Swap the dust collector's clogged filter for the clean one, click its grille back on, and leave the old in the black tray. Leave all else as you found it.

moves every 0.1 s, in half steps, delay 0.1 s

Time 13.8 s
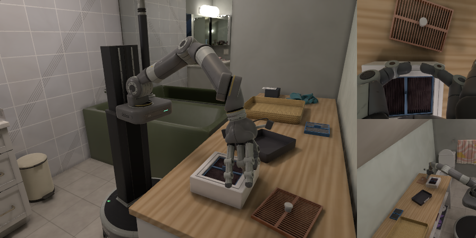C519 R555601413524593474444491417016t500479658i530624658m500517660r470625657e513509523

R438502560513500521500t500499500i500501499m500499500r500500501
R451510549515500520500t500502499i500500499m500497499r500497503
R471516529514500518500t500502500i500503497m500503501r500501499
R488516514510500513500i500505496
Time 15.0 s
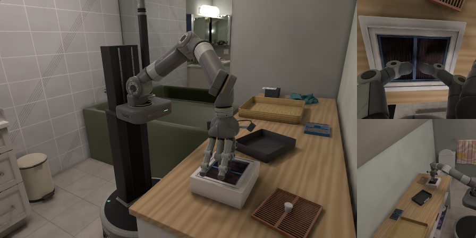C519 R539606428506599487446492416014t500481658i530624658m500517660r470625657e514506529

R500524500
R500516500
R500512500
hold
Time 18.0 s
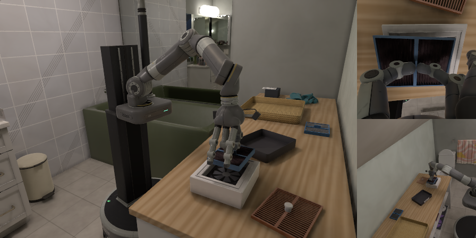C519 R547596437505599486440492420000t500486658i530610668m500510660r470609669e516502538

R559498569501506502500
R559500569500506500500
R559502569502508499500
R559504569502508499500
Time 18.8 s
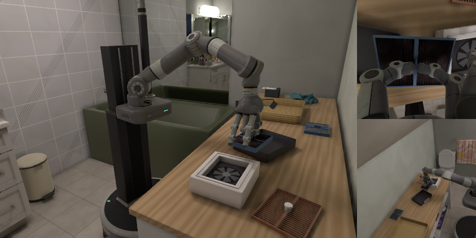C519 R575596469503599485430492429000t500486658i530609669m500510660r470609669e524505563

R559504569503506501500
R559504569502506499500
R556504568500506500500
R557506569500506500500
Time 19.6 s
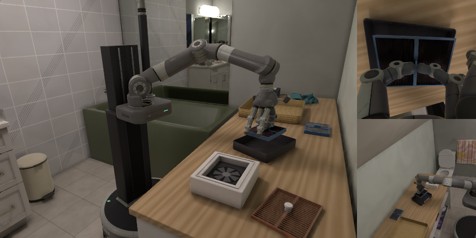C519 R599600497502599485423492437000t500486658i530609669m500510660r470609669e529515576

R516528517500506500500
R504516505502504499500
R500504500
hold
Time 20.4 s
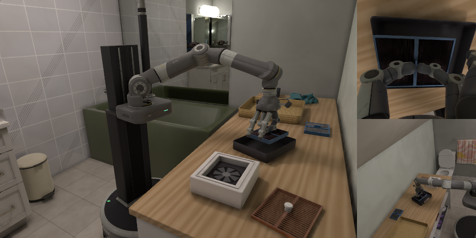C519 R604607502501599486420492441000t500486658i530609669m500510660r470609669e532520578

R500548500
R500540500
R500528500
R500518500
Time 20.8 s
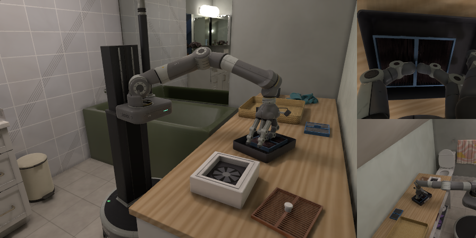C519 R604617502501599486420492441000t500486658i530609669m500510660r470609669e534525578

R500512500i500499501m500498499
R500506500t500501500i500499500m500499500
Rt500499500i500500499m500501500
Rt500497500i500501499m500502500
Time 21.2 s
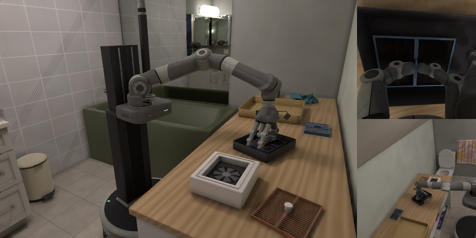C519 R604619502501599486420492441001t500486658i530608669m500510660r470609669e534526578

Rt500496500m500503500
Rt500495500i500501500m500504500
Rt500495500i500507495m500505500r500508495
Rt500495501i500510493r500512492
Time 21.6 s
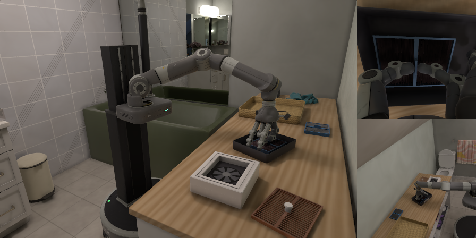C519 R604619502501599486420492441009t500482657i530610668m500514660r470609669e534526578

Ri500511492r500512491
Ri500508494r500507494
Ri500506495r500505496
R500500500r500505496
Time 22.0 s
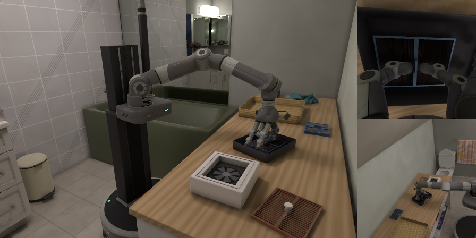C519 R604619502501599486420492441015t500479658i530622660m500517660r470620661e534525578

R500498500
hold
Rt500501500
Rt500502500r500502498
hold
R500496500
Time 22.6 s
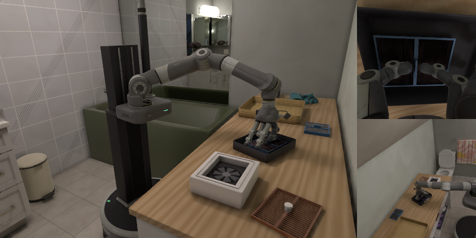C519 R604619502501599486420492441014t500479658i530624657m500517660r470623659e534525578

R500482500t500501500
R498464501497500499500
R498444501496494495500
R501430502494486490500
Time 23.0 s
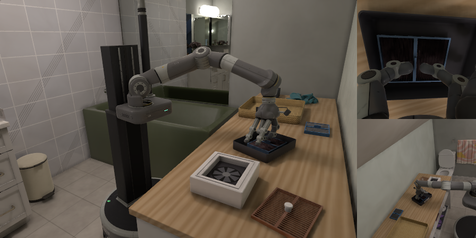C519 R604614502502599485420492440013t500480658i530624657m500517660r470623659e533523578

R507422506489480485500e469446535
R517420515488478481500e463446541
R527426523485476480500
R537432526485476480500
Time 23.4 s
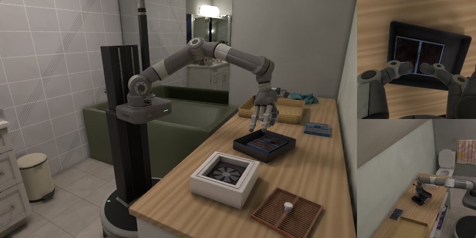C519 R607596505517596478430496429013t500480658i530624657m500517660r470623659e526511585

R549438534488476481500
R557444539488476481500
R561448542485476480500
R561448542485476480500
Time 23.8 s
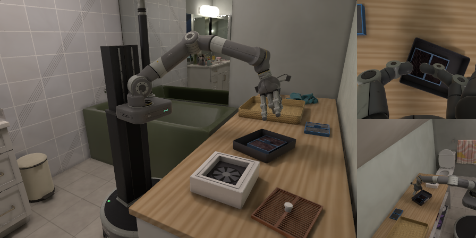C519 R619583512535590474444498417013t500480658i530624657m500517660r470623659e519503591

R563446541487476479500
R562448539487476479500
R555452538490478480500
R546460533490480482500e489488505
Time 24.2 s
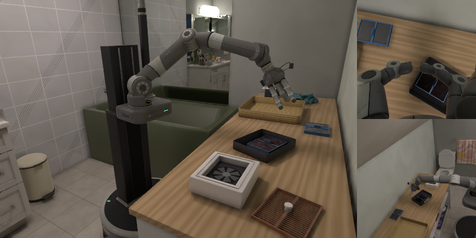C519 R633571521553581473460495408013t500480658i530624657m500517660r470623659e516499593

R535470522492486486500e493494503
R524482516494492492500
R511490506498496494500
hold
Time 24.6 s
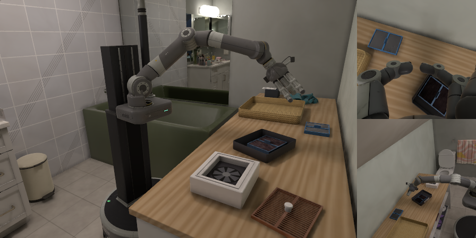C519 R640565526562574474469493405013t500480658i530624657m500517660r470623659e514497594

hold
hold
hold
R498500496
B500500501
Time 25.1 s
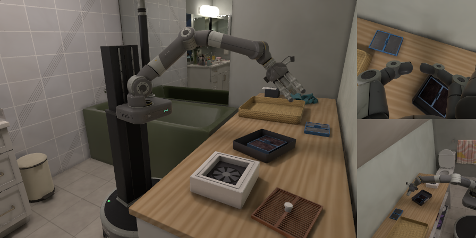C519 R640565526562574474469493405013t500480658i530624657m500517660r470623659e514497593

B500500502
R499500498 B500500503
R498500494 B500500504
R497500493 B500500505
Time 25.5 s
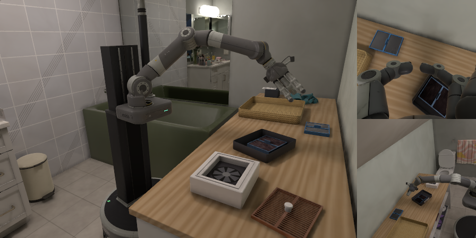C519 R640565526562574475469493405013t500480658i530624657m500517660r470623659e514497594

R496498491500502500500 B500500506
R497498488 B500500506
R496500484500502500500 B500500507
R496500480 B500500508
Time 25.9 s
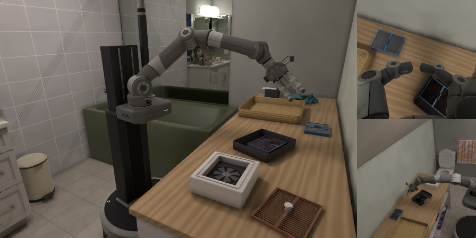C519 R641565527563574475470493405013t500480658i530624657m500517660r470623659e514497594

R496500480500504500500 B500500508
R495500478 B500500509
R493500477500504500500 B500500510
R493498473500504500500 B500500511
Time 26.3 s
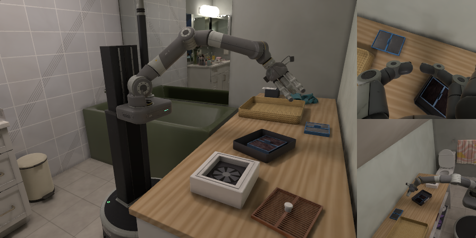C519 R641565528563574475470493405013t500480658i530624657m500517660r470623659e514497595

R493500473500504500500 B500500511
R492500471500504500500 B500500512
R492500464500504500500 B500500513
R492498464500504500500 B500500513
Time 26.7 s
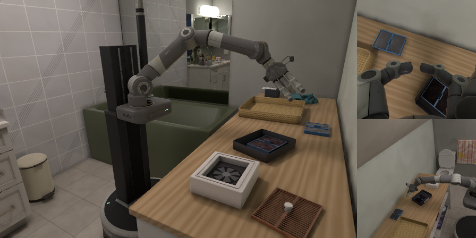C519 R641565529563574476471494405013t500480658i530624657m500517660r470623659e514497595

R492500464500506500500 B500500514
R490500461500506500500 B500500515
R490500461500506500500 B500500515
R489498459500506500500 B500500516
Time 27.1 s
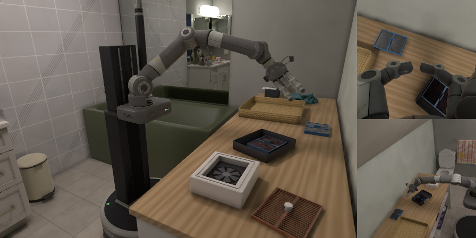C519 R641565530563574476471494404013t500480658i530624657m500517660r470623659e514496596

R490498454500506500500 B500500517
R490500454500506500500 B500500517
R489500453500506500500 B500500517
R488500451500506500500e509504490 B500500518
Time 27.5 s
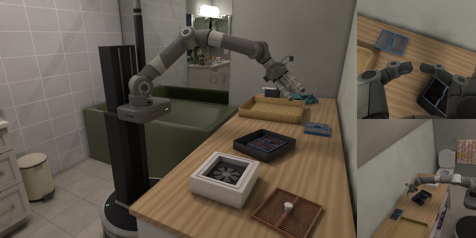C519 R642565531563574477472494404013t500480658i530624657m500517660r470623659e514496597

R487498449500508500500e509504490 B500500519
R487500449500508500500 B500500520
R489500446498508501500 B500500520
R488500444500508500500 B500500520
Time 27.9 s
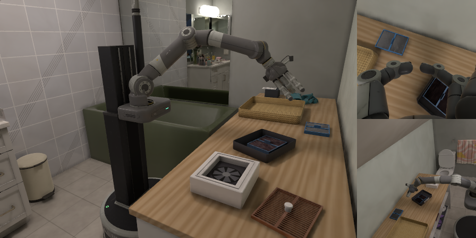C519 R642565532563574477472494404013t500480658i530624657m500517660r470623659e515496598

R487500443500508500500 B500500521
R486500441500508500500 B500500521
R485500439500508500500 B500500521
R485500439500508500500 B500500522
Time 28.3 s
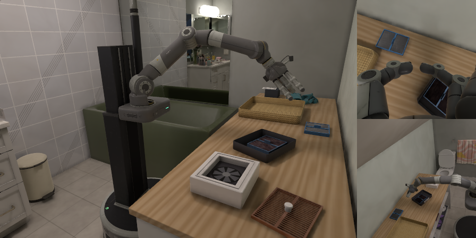C519 R642565533563574477472494404013t500480658i530624657m500517660r470623659e515496599

R485500439500508500500 B500500523
R485500437500510500500 B500500523
R486500434499510498500 B500500523
R485498433497510499500e510504483 B500500523
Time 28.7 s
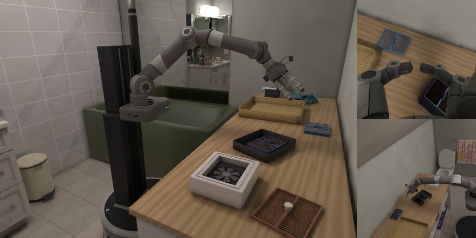C519 R642565534563574477473494404013t500480658i530624657m500517660r470623659e515496599

R483498433500510500500e510506483 B500500524
R486500434500508500500e511502478 B500500524
R485500433500508500500 B500500524
R484500429500510500500 B500500524
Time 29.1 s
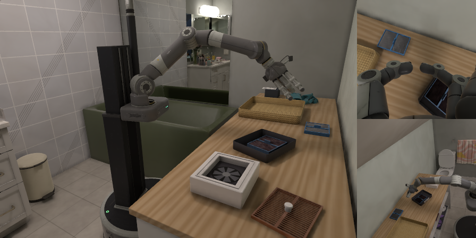C519 R642565534563574477473494404013t500480658i530624657m500517660r470623659e516496601

R484500431500510500500 B500500524
R484500431500510500500 B500500524
R484500429500510500500 B500500525
R484500429498510501500 B500500525
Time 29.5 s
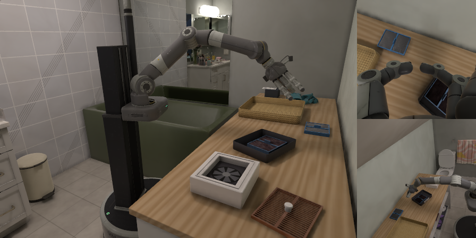C519 R642565534563574478473494404013t500480658i530624657m500517660r470623659e516496601

R484498431498510501500 B500500525
R485498428500510500500 B500500525
R485500428500510500500 B500500525
R483500427500510500500e511506480 B500500524
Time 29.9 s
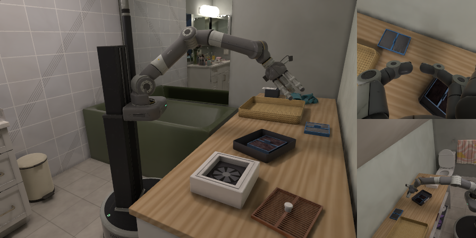C519 R642565534563574478473494404013t500480658i530624657m500517660r470623659e517496602

R484500429500510500500 B500500525
R484500429500510500500 B500500525
R484500429500510500500 B500500525
R485500426500510500500 B500500524
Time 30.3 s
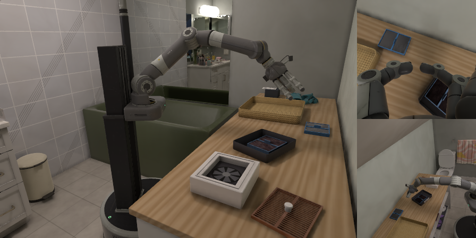C519 R642565534563574478473494404013t500480658i530624657m500517660r470623659e517497604

R485500428500510500500 B500500524
R484500429497510499500 B500500524
R484500431497510499500 B500500524
R485500433500510500500 B500500524
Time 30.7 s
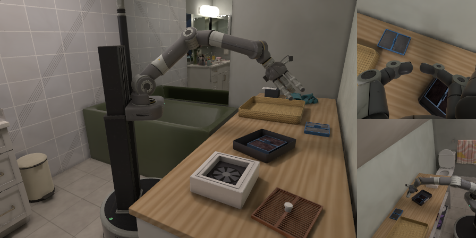C519 R642565534563574477473493404013t500480658i530624657m500517660r470623659e518497604

R484500431500510500500 B500500524
R484500431500510500500 B500500523
R485500433500510500500 B500500523
R485500433500510500500e514508481 B500500522
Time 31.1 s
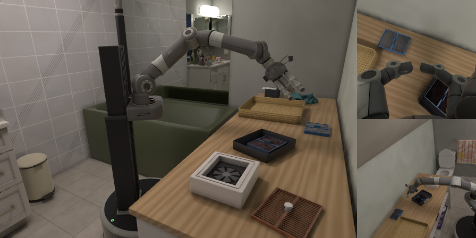C519 R642565534563574477473493404013t500480658i530624657m500517660r470623659e518497604

R485500433500510500500 B500500522
R486498434500510500500 B500500522
R487498436500510500500 B500500522
R485500439500508500500 B500500521
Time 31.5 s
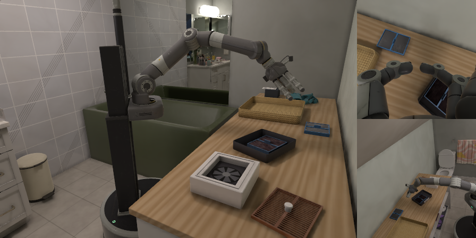C519 R642565534563574477472494404013t500480658i530624657m500517660r470623659e519498606

R485500439500508500500 B500500520
R485498437500508500500 B500500520
R486500441498508501500 B500500520
R487500443497508499500 B500500519
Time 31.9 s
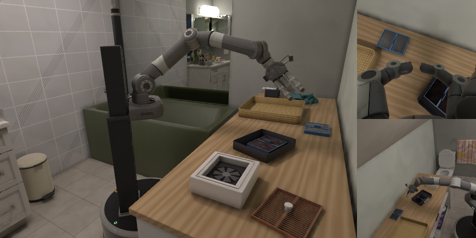C519 R642565533563574477473494404013t500480658i530624657m500517660r470623659e519498606

R488500444499508498500 B500500518
R487500443500508500500 B500500518
R489500446500508500500 B500500518
R490500450500508500500 B500500517
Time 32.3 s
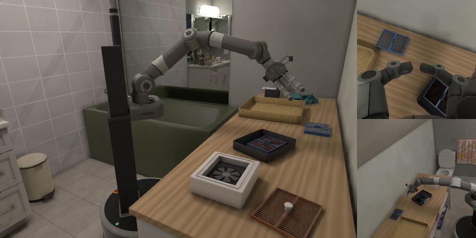C519 R642565532563574477472493404013t500480658i530624657m500517660r470623659e519498606

R488498451500508500500 B500500516
R487500449500508500500e509506485 B500500515
R488500451500506500500e510508487 B500500515
R491500456500506500500e509504485 B500500515
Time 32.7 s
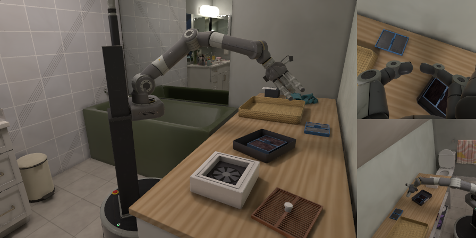C519 R642565532563574476471494404013t500480658i530624657m500517660r470623659e520499606

R491500458500506500500 B500500514
R489500459500506500500 B500500513
R489500459500506500500 B500500512
R490498461500506500500 B500500511
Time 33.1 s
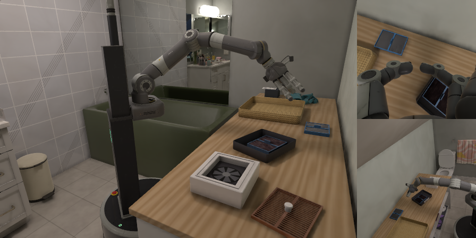C519 R642565531563574476471494404013t500480658i530624657m500517660r470623659e520500606

R492500464500504500500 B500500511
R493500468500504500500 B500500510
R494500470500504500500 B500500509
R494498470500504500500 B500500509
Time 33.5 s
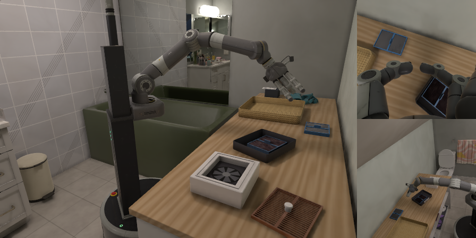C519 R641565530563574476471494404013t500480658i530624657m500517660r470623659e520500606

R493500473500504500500 B500500508
R495500476498504501500 B500500507
R495500476 B500500506
R496500480500502500500 B500500506
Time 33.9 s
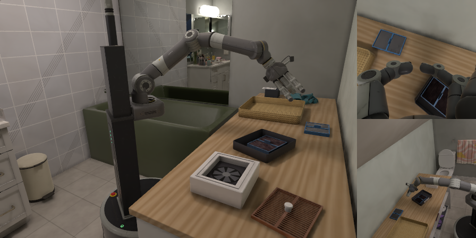C519 R641565529562574476470493405013t500480658i530624657m500517660r470623659e521500606

R495500483 B500500505
R496500484500504500500 B500500504
R496498484 B500500503
R497500488 B500500502
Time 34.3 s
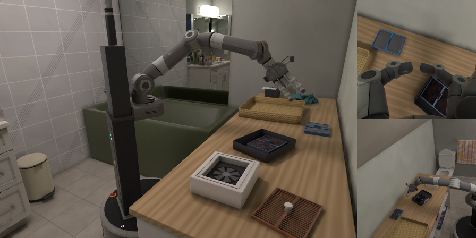C519 R641565528562574475470493405013t500480658i530624657m500517660r470623659e521500605

R498500490 B500500501
R497500493499502498500
R496500491
R495498493 B501500500
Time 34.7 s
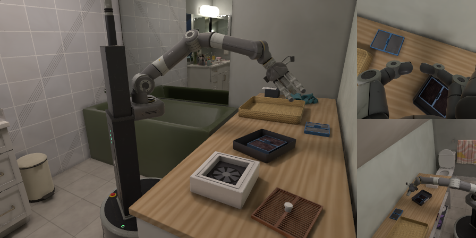C519 R640565526562574475469493405013t500480658i530624657m500517660r470623659e521500605

R495498493 B503500500
R493500494 B504500500
R491500495 B504500500
R489500494 B505500500
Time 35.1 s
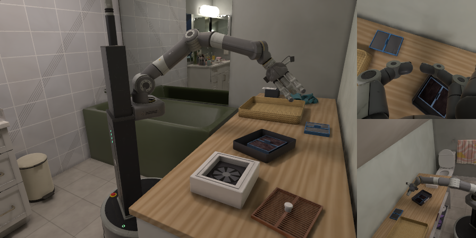C519 R640565526563574475469493405013t500480658i530624657m500517660r470623659e521499605

R487500495 B507500500
R487500495 B508500500
R484500494 B509500500
R481500491 B510500500
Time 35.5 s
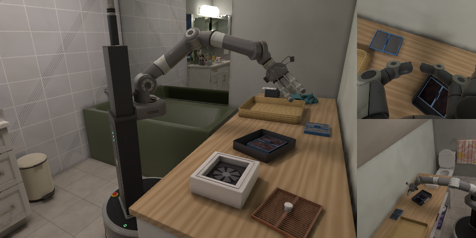C519 R640565526563574475469493405013t500480658i530624657m500517660r470623659e523497606

R481500491 B510500500
R481500491e494496502 B511500500
R478498489e494494502 B512500500
R478500489e490488498 B513500500
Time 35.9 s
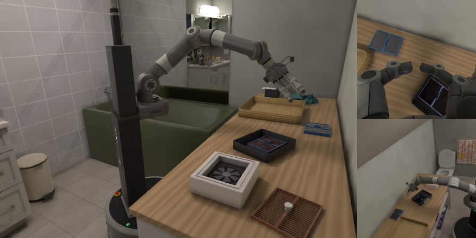C519 R640565525563574475469493405013t500480658i530624657m500517660r470623659e525495608

R476500488 B514500500
R472502485 B514500500
R473500487 B514500500
R472500485 B515500500
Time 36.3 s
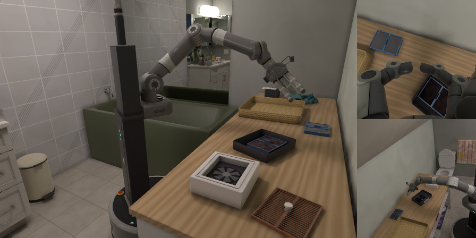C519 R640565526563574475469493405013t500480658i530624657m500517660r470623659e527492610

R472498485 B516500500
R472500485 B516500500
R470500486 B516500500
R470500484 B517500500
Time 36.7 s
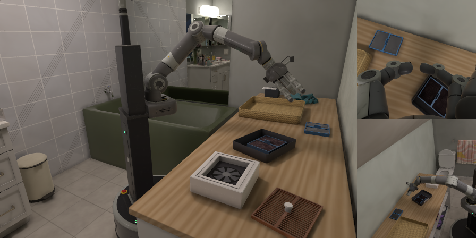C519 R640565525563574475469493405013t500480658i530624657m500517660r470623659e530487611

R468500485 B517500500
R470500486 B517500500
R470500486 B516500500
R470500486 B516500500
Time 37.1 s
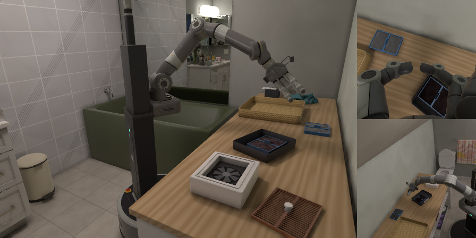C519 R640565525563574474469493405013t500480658i530624657m500517660r470623659e533483612

R470500486 B517500500
R470500484 B517500500
R472500485 B516500500
R472500485 B515500500
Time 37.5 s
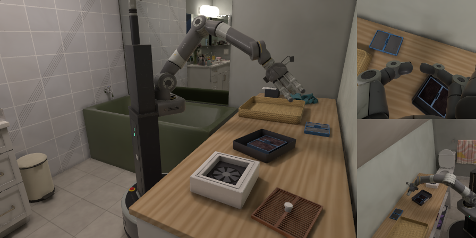C519 R640565525563574475469493405013t500480658i530624657m500517660r470623659e536480613

R472500485 B515500500
R473500487 B515500500
R474500489 B514500500
R476500488 B513500500
